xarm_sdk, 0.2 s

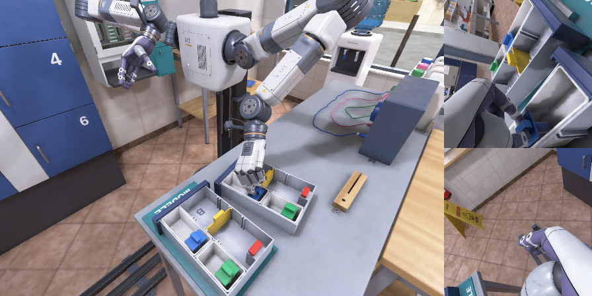R 433 44 1171, 39 73 -56, 67 -64 -36, 96, tips 15 -12 123, 21 106 124, 4 106 125, -13 107 122, -28 104 102. L 403 508 951, -2 46 -89, -99 -11 -4, 2, tips 14 -34 124, 16 -57 125, 7 -45 63, -10 -43 56, -22 -42 51. Base. Camera 767 710 1424, -58 -52 -62, -67 75 -1
right.set_servo_cartesian([433.0, 43.7, 1171.3, -147.1, -48.1, 20.5])
right.set_gripper_position(850)
right.move_thumb(14.9, -12.0, 123.1)
right.move_index(21.1, 105.6, 124.2)
right.move_middle(3.9, 106.3, 125.3)
right.move_ring(-12.6, 106.7, 121.6)
right.move_little(-28.2, 104.4, 102.2)
left.set_servo_cartesian([403.1, 507.8, 951.4, -177.4, 27.5, -82.4])
left.set_gripper_position(21)
left.move_thumb(14.0, -33.5, 124.1)
left.move_index(15.9, -57.0, 125.3)
left.move_middle(6.8, -44.8, 62.7)
left.move_ring(-10.3, -43.1, 56.2)
left.move_little(-22.0, -42.0, 51.2)
base.move(0.0, 0.0, 0.0)

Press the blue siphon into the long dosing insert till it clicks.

right.set_servo_cartesian([433.0, 43.9, 1171.0, -147.1, -48.1, 20.6])
left.set_servo_cartesian([403.0, 508.8, 960.4, -177.4, 27.4, -82.4])
left.set_gripper_position(64)
left.move_thumb(14.0, -29.5, 124.1)
left.move_index(14.9, -61.0, 125.3)
left.move_middle(6.8, -44.9, 62.6)
left.move_ring(-10.7, -42.6, 55.7)
left.move_little(-21.6, -42.0, 51.2)
base.move(0.0, -0.1, 0.0)
